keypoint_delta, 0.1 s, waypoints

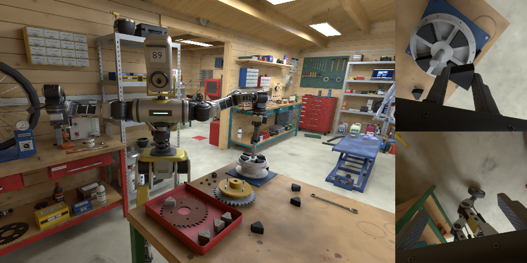R -617 288 890, 0 100 -1, -58 0 82, 110. L 321 300 1056, 0 100 0, 39 0 92, 35. Base. Camera 500, 1 26 97, 100 -3 0

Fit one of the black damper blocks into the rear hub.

R500500500500500500500500500 L500508500496500491503500508 B500500500
